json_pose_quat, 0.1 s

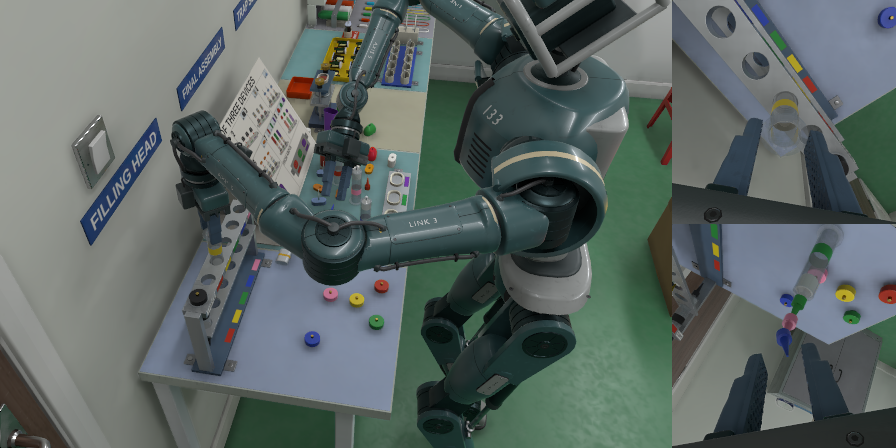R 399 -24 200, 6 76 -64, -75 -39 -53, 29. L 591 184 258, 3 2 -100, -64 77 -1, 35. Base. Camera 244 899 991, 12 -72 -69, -99 -16 0
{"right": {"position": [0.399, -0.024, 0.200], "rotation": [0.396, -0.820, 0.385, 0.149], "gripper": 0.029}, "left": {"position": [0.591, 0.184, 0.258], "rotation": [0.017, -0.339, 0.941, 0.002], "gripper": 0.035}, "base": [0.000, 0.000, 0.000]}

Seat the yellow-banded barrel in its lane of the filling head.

{"left": {"position": [0.592, 0.184, 0.223], "gripper": 0.025}}
